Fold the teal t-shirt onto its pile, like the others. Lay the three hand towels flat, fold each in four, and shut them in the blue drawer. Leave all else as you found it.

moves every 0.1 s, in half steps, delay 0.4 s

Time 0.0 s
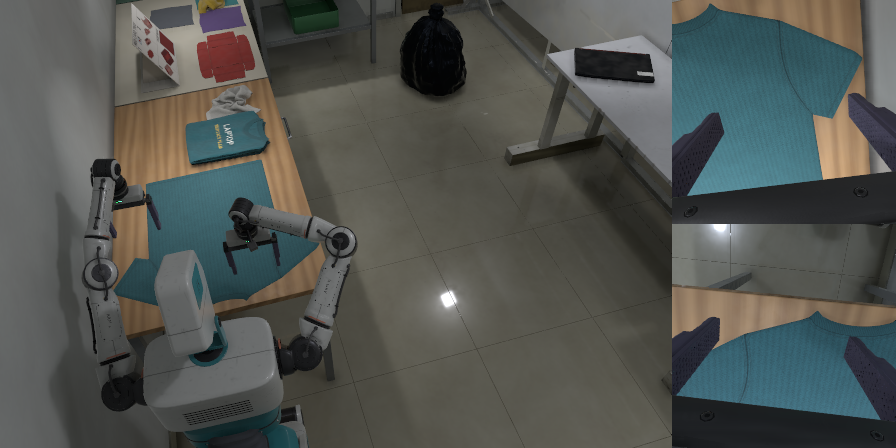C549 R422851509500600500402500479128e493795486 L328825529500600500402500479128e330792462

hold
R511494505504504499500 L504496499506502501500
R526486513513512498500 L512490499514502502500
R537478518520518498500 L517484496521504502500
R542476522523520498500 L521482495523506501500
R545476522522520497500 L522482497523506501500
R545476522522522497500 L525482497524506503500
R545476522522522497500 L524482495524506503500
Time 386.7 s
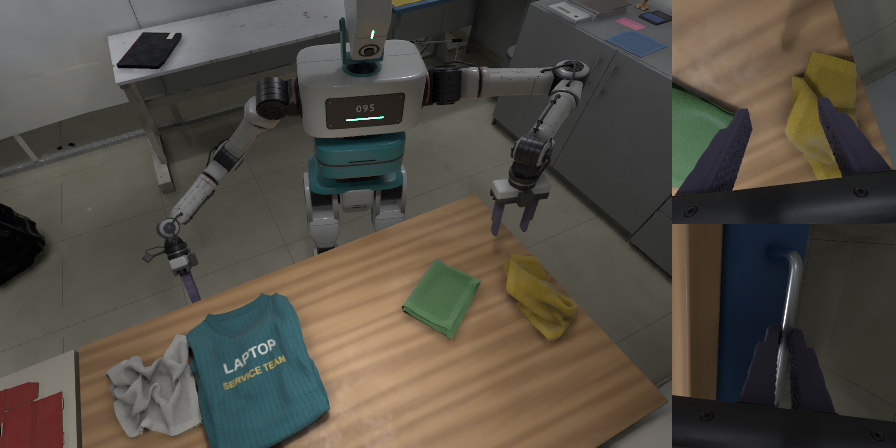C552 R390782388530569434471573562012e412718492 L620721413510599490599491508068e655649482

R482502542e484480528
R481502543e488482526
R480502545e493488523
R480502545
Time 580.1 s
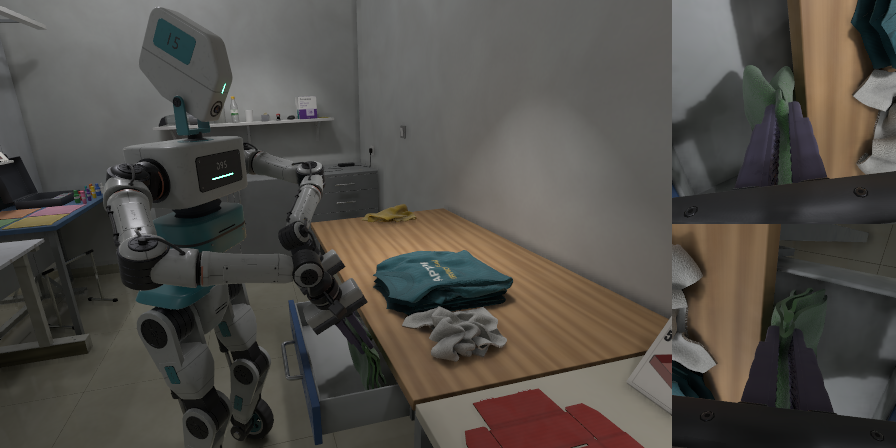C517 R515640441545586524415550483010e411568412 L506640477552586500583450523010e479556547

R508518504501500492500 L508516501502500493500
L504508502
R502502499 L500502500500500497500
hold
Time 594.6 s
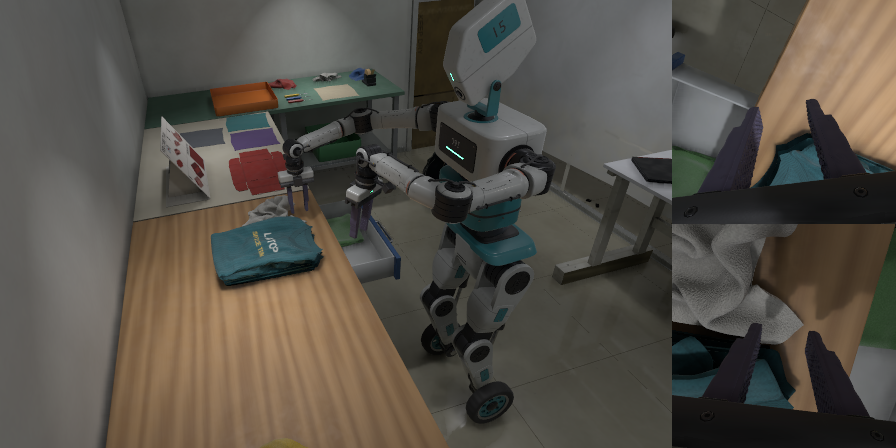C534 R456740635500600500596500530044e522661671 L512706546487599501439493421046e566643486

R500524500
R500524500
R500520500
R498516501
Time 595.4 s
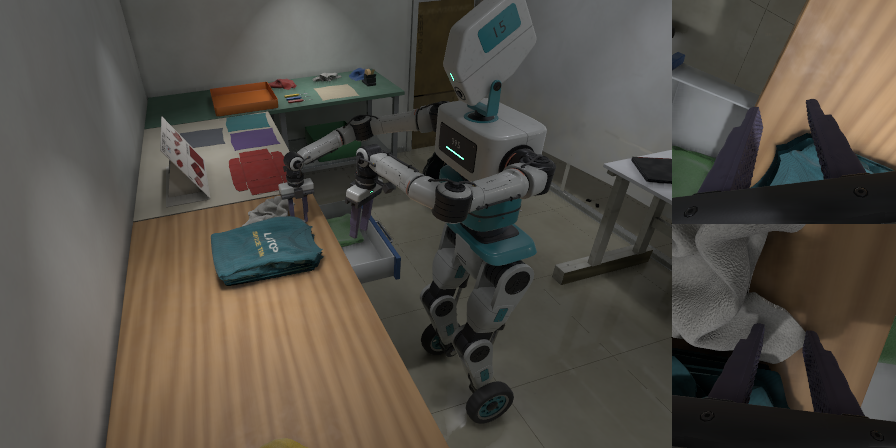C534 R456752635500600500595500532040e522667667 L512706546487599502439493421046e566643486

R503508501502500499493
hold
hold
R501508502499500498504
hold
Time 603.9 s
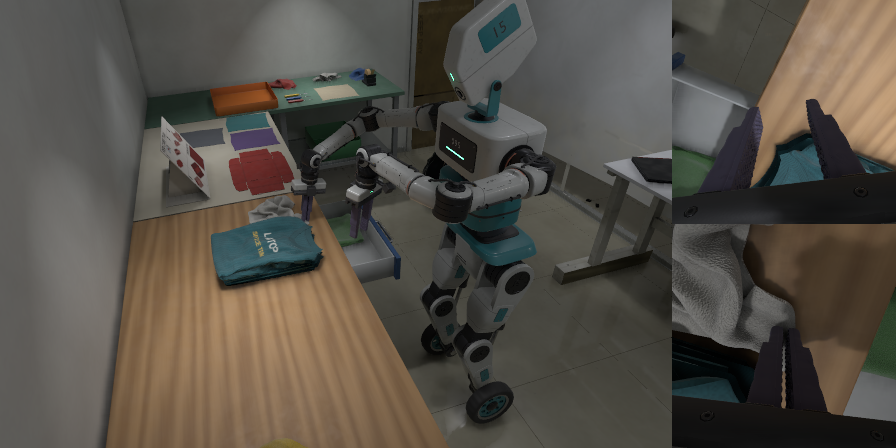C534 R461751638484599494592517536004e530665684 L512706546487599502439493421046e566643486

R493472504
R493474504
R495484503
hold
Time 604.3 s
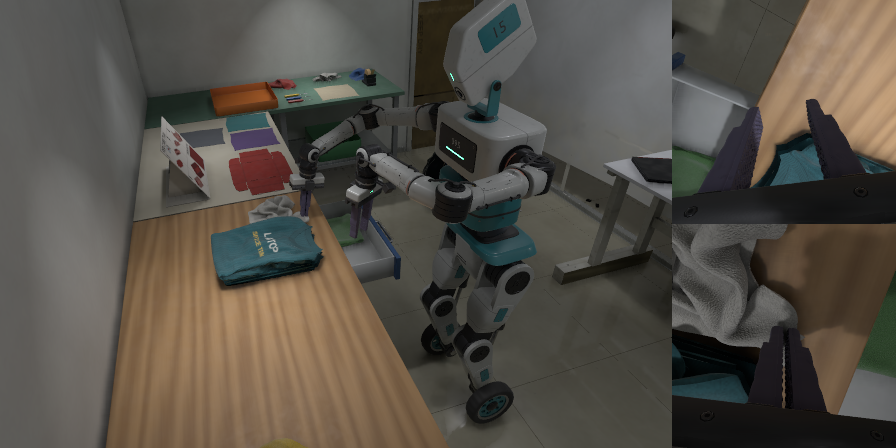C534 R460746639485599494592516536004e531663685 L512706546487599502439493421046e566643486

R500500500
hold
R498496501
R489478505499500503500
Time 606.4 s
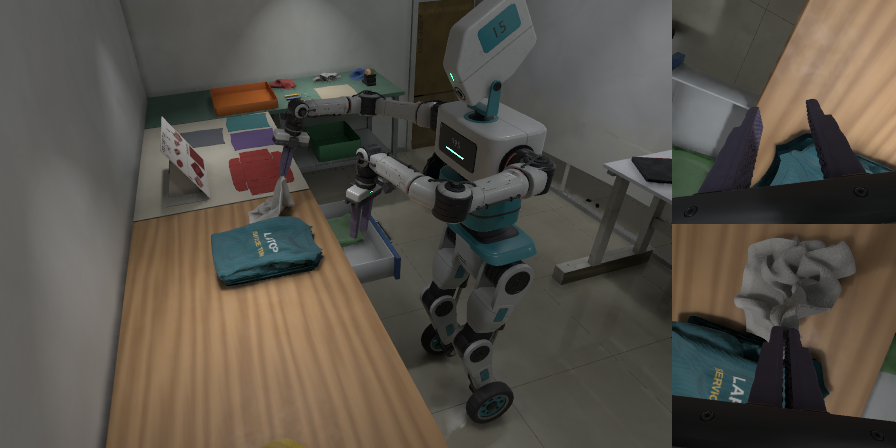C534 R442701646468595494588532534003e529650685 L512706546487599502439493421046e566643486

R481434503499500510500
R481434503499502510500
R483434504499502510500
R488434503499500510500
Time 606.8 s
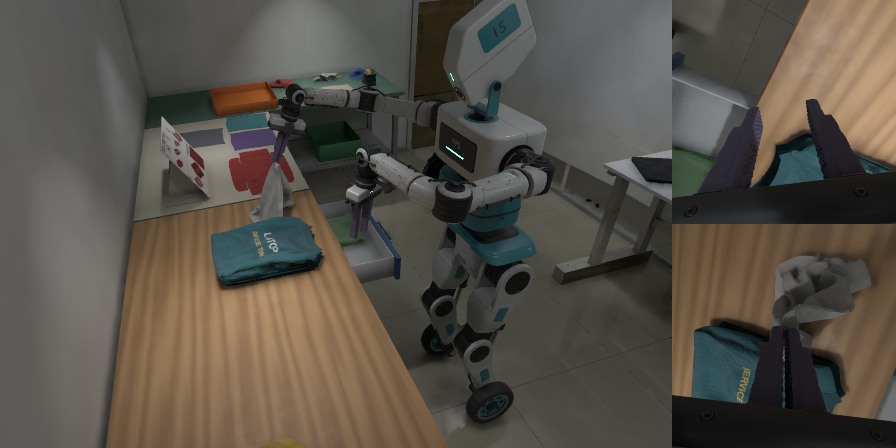C534 R437687647462592494586538533003e528645683 L512706546487599502439493421046e566643486

R489434502499500510500
R491436501499502510500
R496438501501502509500
R497438499500502507500
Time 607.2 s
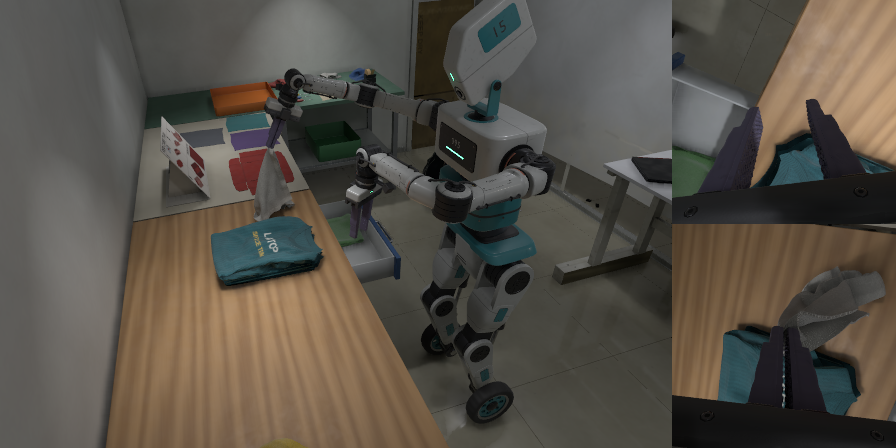C534 R433672648456589493584544533003e527639681 L512706546487599501439493421046e566643486

R497438499498502508500
R499438498498502508500
R499440498498502508500
R499440498498502508500
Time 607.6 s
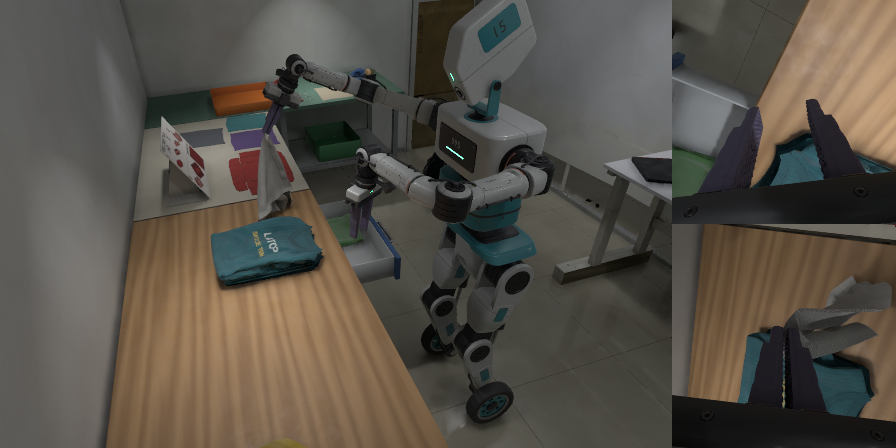C534 R431658648450586493581550532003e527635679 L512706546487599501439493421046e566643486

R497440499498502508500
R499440498498502508500
R501440497498502508500
R501440497498502508500
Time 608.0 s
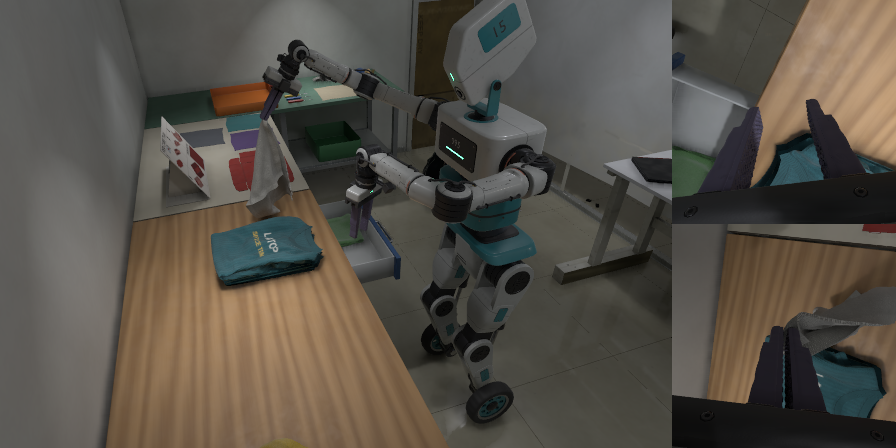C534 R431645648444583493578555530003e527629677 L512706546487599501439493421046e566643486

R499440496499502510500
R499442496499502510500
R500442493498502508500
R501440494498502508500
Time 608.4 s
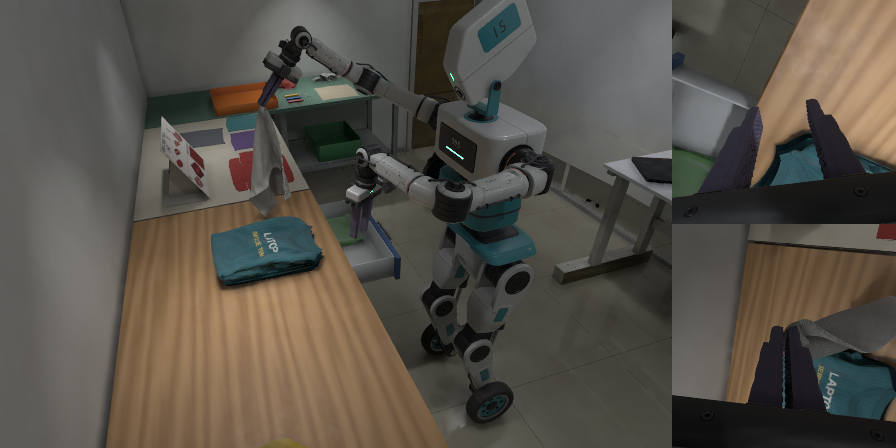C534 R430630648439579493575560528003e527622673 L512706546487599501439493421046e566643486

R500442493498502508500
R500442493498502508500
R502442492498502508500
R503446491498502508500
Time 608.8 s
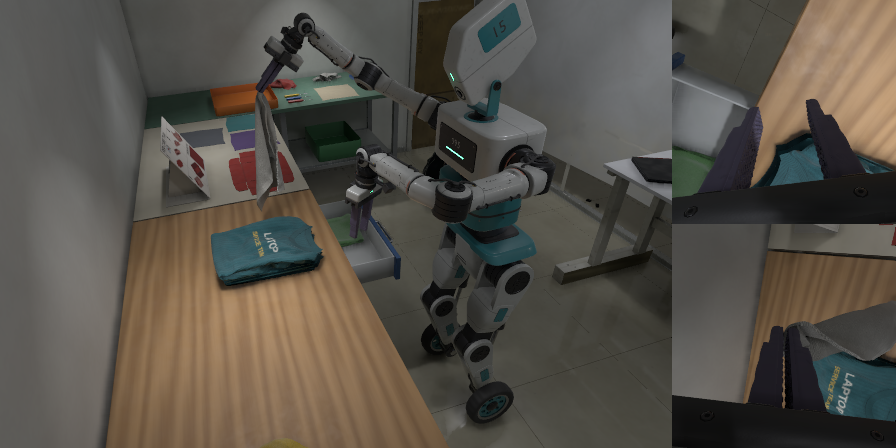C534 R430619647434575493571565526003e528618670 L512706546487599501439493421046e566643486

R501468494
R500490500
hold
hold
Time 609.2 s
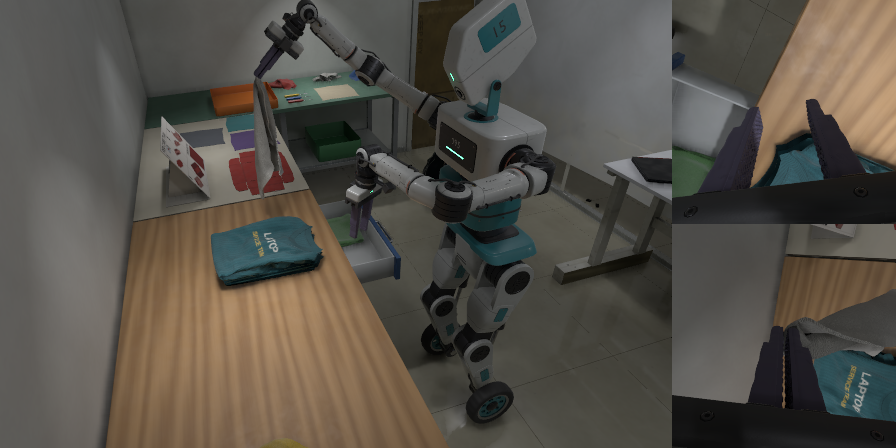C534 R431606645430571492568569524003e529611664 L512706546487599501439493421046e566643486

hold
hold
hold
hold
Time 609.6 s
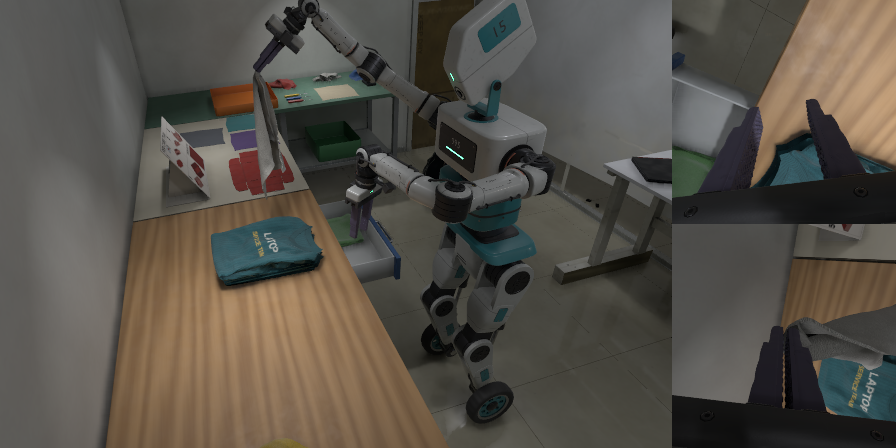C534 R431602645429570493566571524003e530609662 L512706546487599501439493421046e566643486

hold
hold
hold
hold
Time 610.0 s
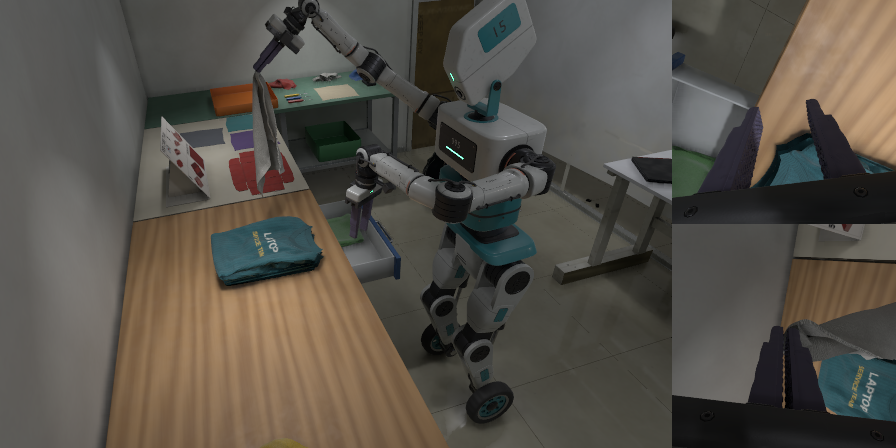C534 R431602645429570493566571524003e530609662 L512706546487599502439493421046e566643486

hold
hold
hold
hold
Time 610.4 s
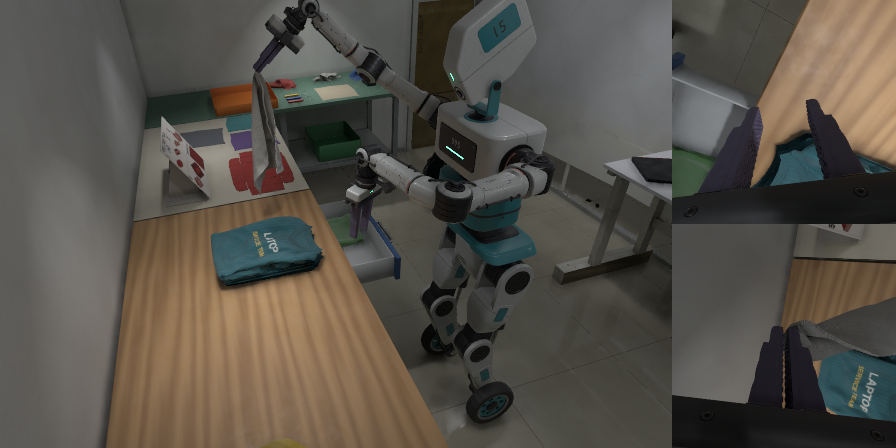C534 R431602645429570493566571524003e530609662 L512706546487599502439493421046e566643486

hold
hold
hold
hold
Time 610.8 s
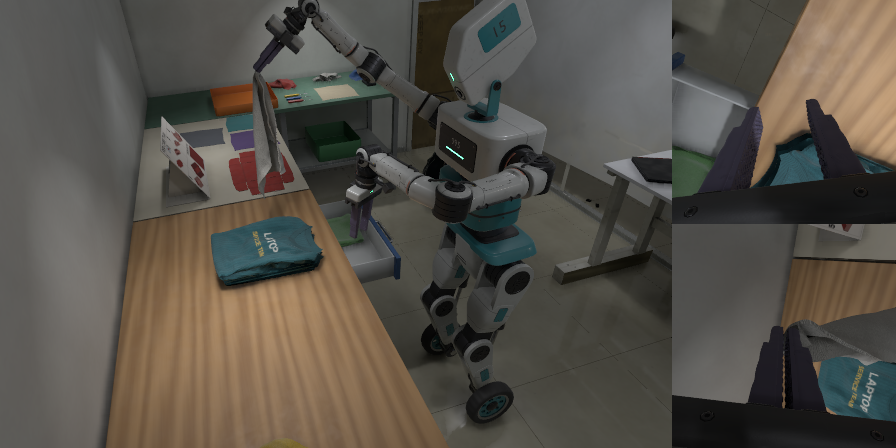C534 R431602645429570493566571524003e530609662 L512706546487599502439493421046e566643486

hold
hold
hold
hold
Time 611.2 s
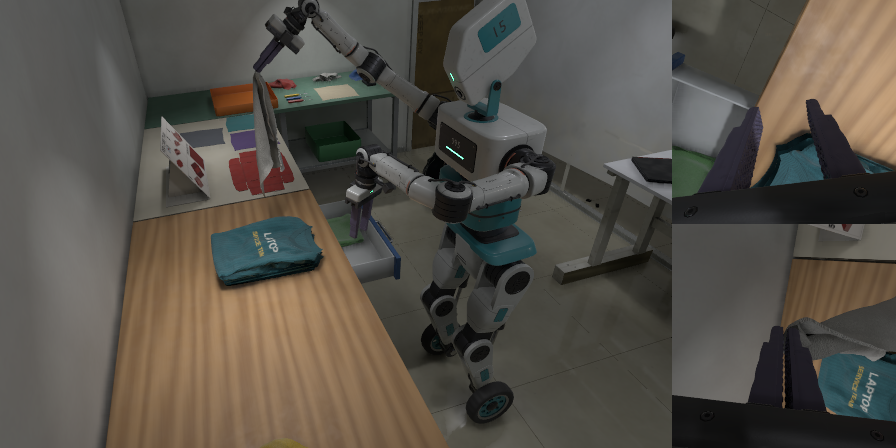C534 R431602645429570493566571524003e530609662 L512706546487599502439493421046e566643486

hold
hold
hold
hold
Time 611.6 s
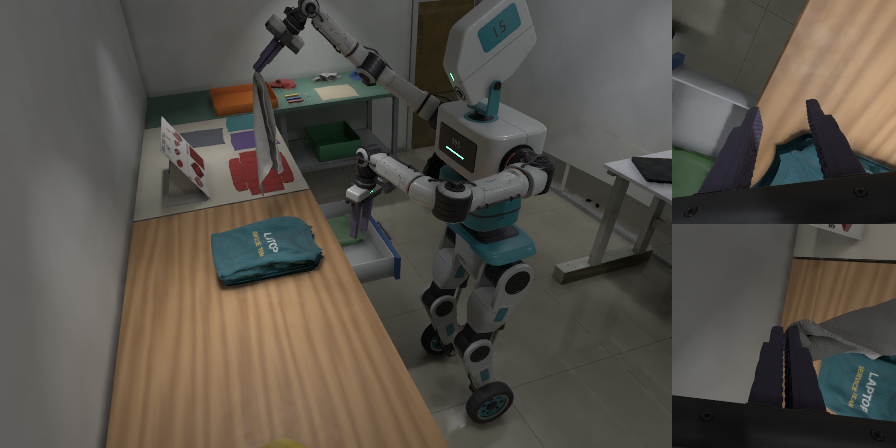C534 R431602645429570493566571524003e530609662 L512706546487599502439493421046e566643486

hold
hold
hold
hold
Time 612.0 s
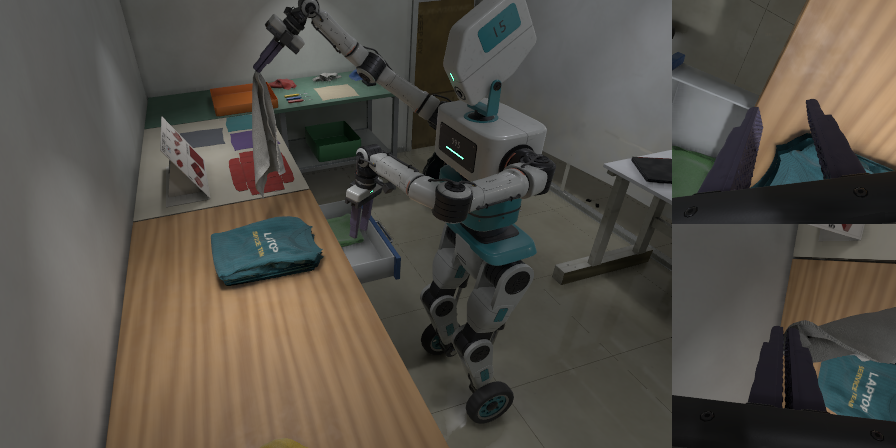C534 R431602645429570493566571524003e530609662 L512706546487599502439493421046e566643486

hold
hold
hold
hold
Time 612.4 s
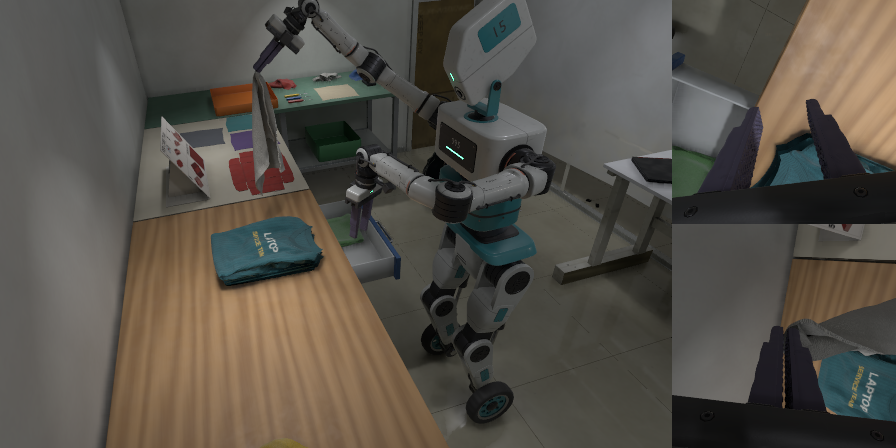C534 R431602645429570493566571524003e530609662 L512706546487599502439493421046e566643486

hold
hold
B500500503
B500500510
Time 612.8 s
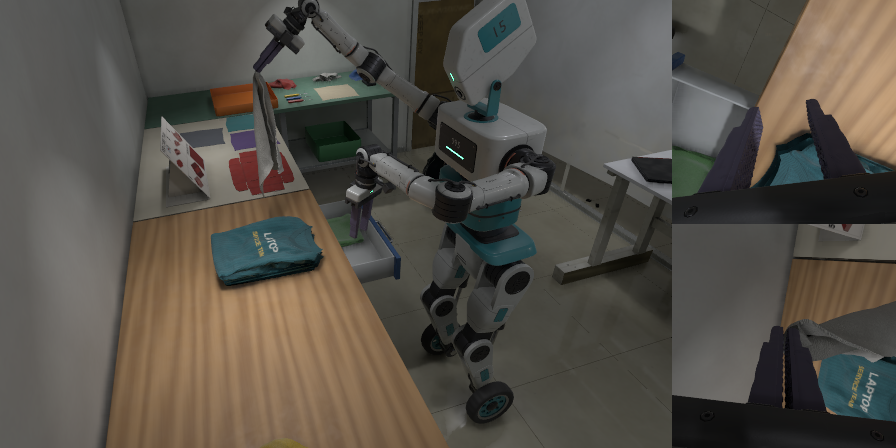C534 R431602645429570493566571524003e530609662 L512706546487599502439493421046e566643486

B500500519
B500500528
R499498496 L501500497 B500500536
B500500544
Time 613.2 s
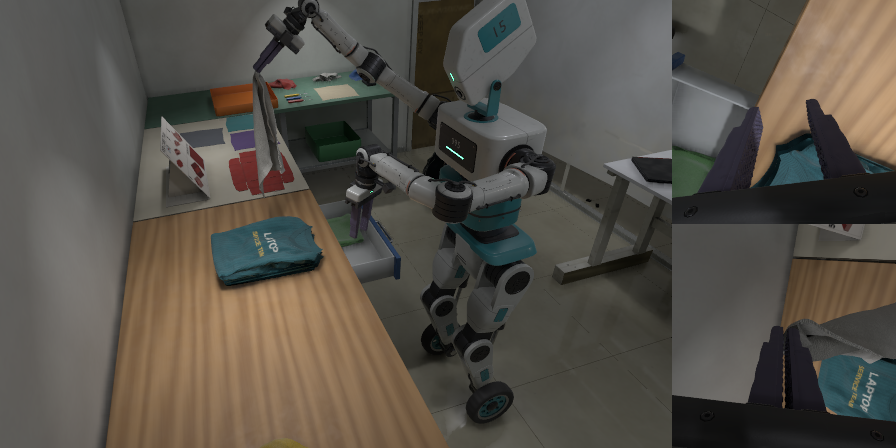C534 R431602644429570492566571524003e530609662 L512706546487599501440493421046e567643485

R499500496 B500500552
R501500497 B500500559
L502500499 B500500564
R502498499 B500500569
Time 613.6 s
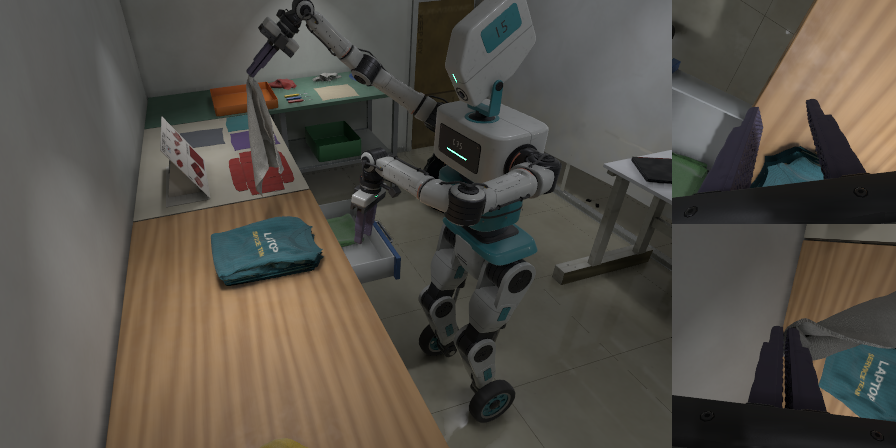C534 R427602628430570487564571529003e524609654 L516706537487599500446493416046e575643481

B500500574
B500500577
R501500497500498500495 B500500579
B500500580
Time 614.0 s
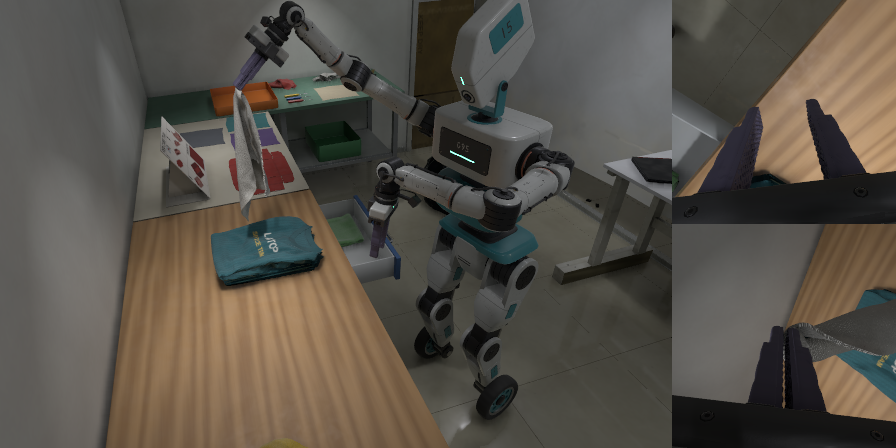C534 R423602593433570475558571540003e514609635 L526706519487599498462493408046e595643474

B500500581
L502500499 B500500580
L500500500 B500500496
hold
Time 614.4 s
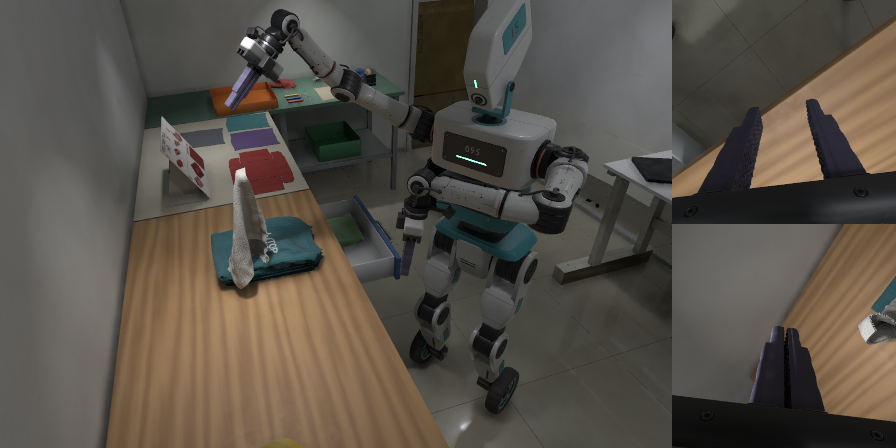C534 R427602545441570459547571553002e506608608 L545706498487599495484493402046e622643470

R482502527
R495504503
R516494477
hold
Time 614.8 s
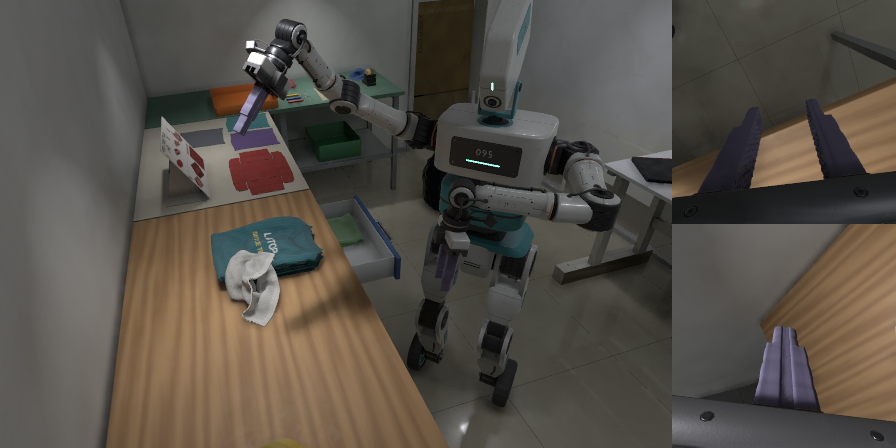C534 R436601518446570453539570559000e505608594 L559706487487599495497494400046e636643470

hold
hold
hold
hold
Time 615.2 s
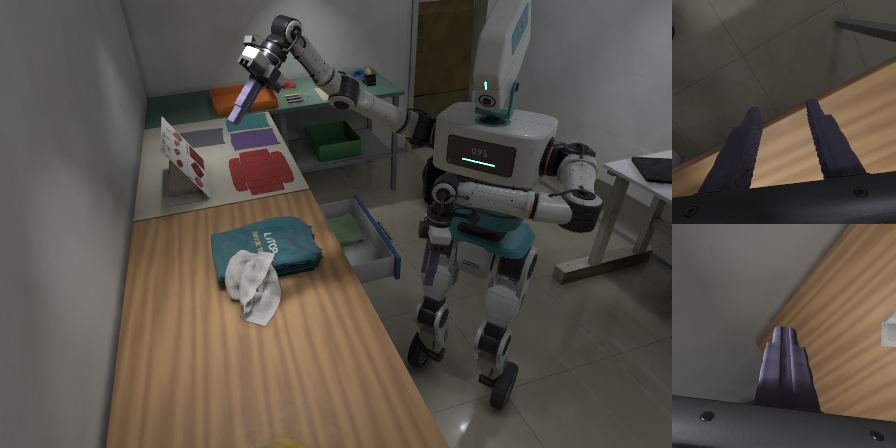C534 R435601521446570452540571558000e504609594 L557706488488599494496493400046e636643471

hold
hold
hold
R500500500
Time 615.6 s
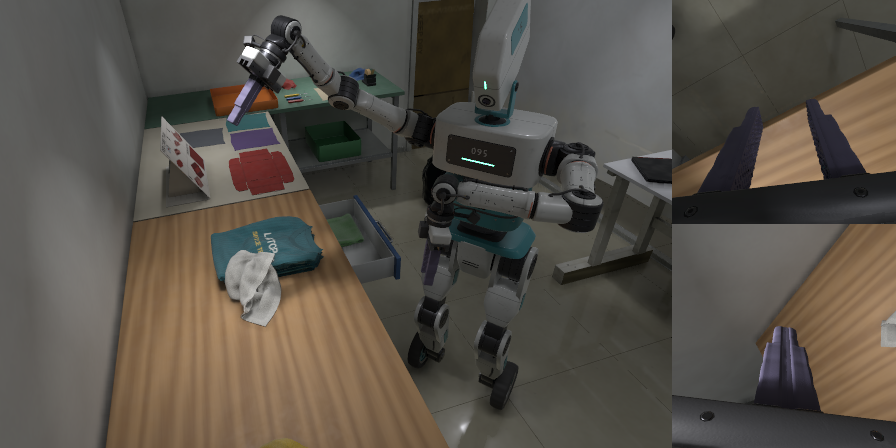C534 R434602522446570452540571558000e504609594 L556706489488599494496493400046e636643471

hold
hold
B500500505
B500500516
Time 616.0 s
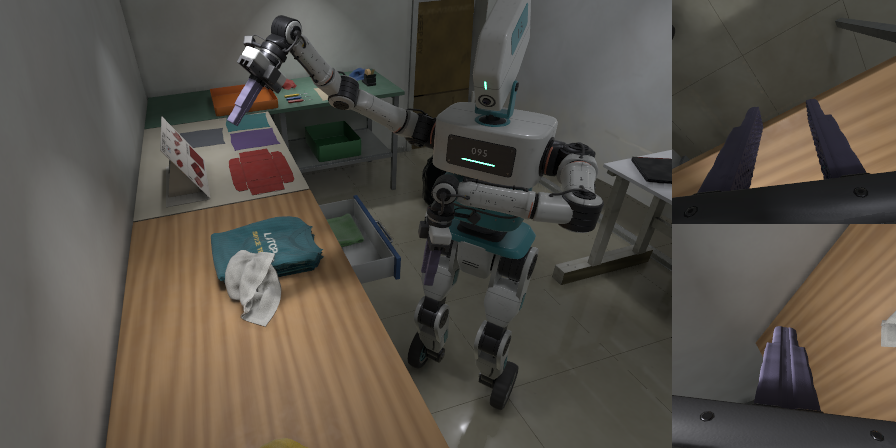C534 R434602522446570452540571558000e504609594 L556706489488599494496493400046e636643471

B500500530
R504500495 B500500544
L503500498 B500500555
R502500496 B500500564
